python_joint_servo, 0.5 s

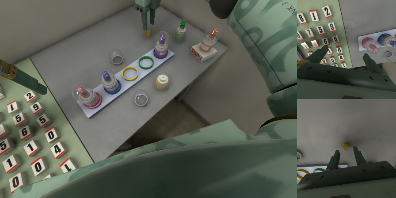R joints 109 12 -95 39 130 -108 27, 699 -169 864, 0 -1 -100, 57 -82 1, 42. L joints 104 63 -63 134 160 -139 127, 389 254 963, 1 0 -100, 1 -100 0, 110. Torso joints 186. Base. Camera 194 -17 1193, 38 -11 -92, -29 -96 0
right.servo_j([1.895, 0.202, -1.657, 0.687, 2.260, -1.893, 0.479])
right.gripper.move(0.042)
left.servo_j([1.823, 1.094, -1.103, 2.335, 2.799, -2.421, 2.219])
left.gripper.move(0.110)
torso.move(0.186)
base.move(0.000, 0.000, 0.000)

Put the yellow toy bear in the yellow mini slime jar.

right.servo_j([1.820, 0.194, -1.655, 0.670, 2.182, -1.804, 0.429])
